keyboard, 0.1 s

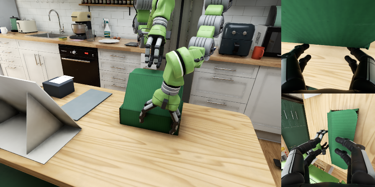R 56 193 694, -16 85 -50, 26 52 81, 38, tips 18 -27 146, 18 27 147, -18 27 147, -18 -27 146. L 76 385 545, -17 97 15, 94 21 -28, 100, tips 19 58 147, 18 -58 146, -18 -58 147, -18 58 147. Base. Camera 1309, 1 44 90, 100 -3 0

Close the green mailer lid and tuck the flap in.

R> d2 f14 w7 i1 l1 L> f1 s1 x1
